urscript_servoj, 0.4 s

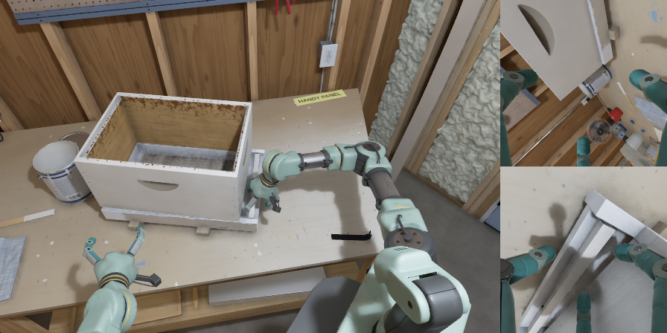R joints 67 58 -69 109 96 -94 47, 531 -302 103, 32 8 -94, 81 50 31, 74, tips 0 -43 147, 40 24 147, -39 23 147. L joints 117 45 -121 110 -140 29 -125, 641 129 313, 73 -49 -48, -35 33 -88, 113, tips 0 64 146, 56 -32 146, -56 -32 146. Torso joints 504. Camera 110 250 1080, 41 -52 -75, -81 -59 -3
servoj([1.1646, 1.0067, -1.2070, 1.9046, 1.6756, -1.6463, 0.8223]) # right
rq_move(122) # right
set_thumb([0.000, -0.043, 0.147]) # right
set_index([0.040, 0.024, 0.147]) # right
set_middle([-0.039, 0.023, 0.147]) # right
servoj([2.0411, 0.7818, -2.1125, 1.9126, -2.4431, 0.5000, -2.1865]) # left
rq_move(53) # left
set_thumb([0.000, 0.064, 0.146]) # left
set_index([0.056, -0.032, 0.146]) # left
set_middle([-0.056, -0.032, 0.146]) # left
set_torso([0.504])

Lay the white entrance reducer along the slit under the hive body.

servoj([0.9489, 1.2402, -1.0624, 1.8068, 1.6794, -1.2054, 0.3455]) # right
set_thumb([0.000, -0.045, 0.147]) # right
set_index([0.039, 0.023, 0.147]) # right
set_middle([-0.039, 0.022, 0.147]) # right
servoj([2.0406, 0.7816, -2.1133, 1.9111, -2.4416, 0.4984, -2.1872]) # left
set_index([0.055, -0.032, 0.146]) # left
set_middle([-0.057, -0.032, 0.146]) # left
